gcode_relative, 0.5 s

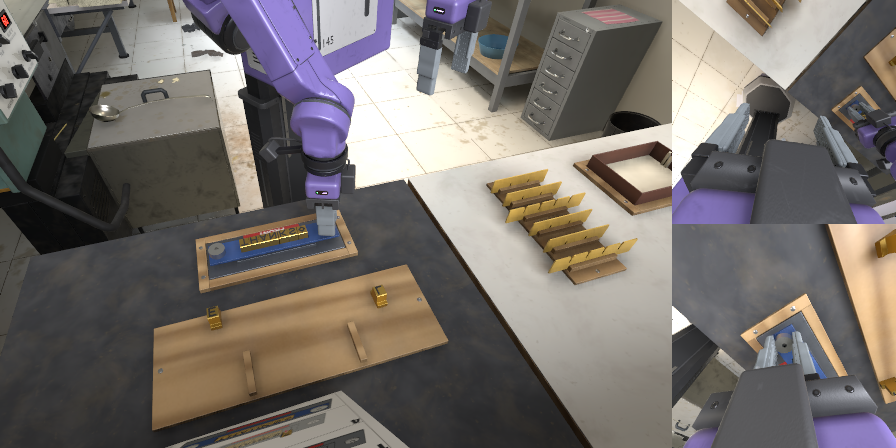R 375 -323 39, 0 0 -100, 61 -79 0, 24. L 415 -82 230, 0 0 -100, 0 -100 0, 94. Base. Camera 720 -665 526, -48 51 -71, 73 68 -1

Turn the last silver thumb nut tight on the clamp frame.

T1 G91 G1 X0.0 Y0.0 Z0.0 A0.0 B0.4 C-64.5 S18.4
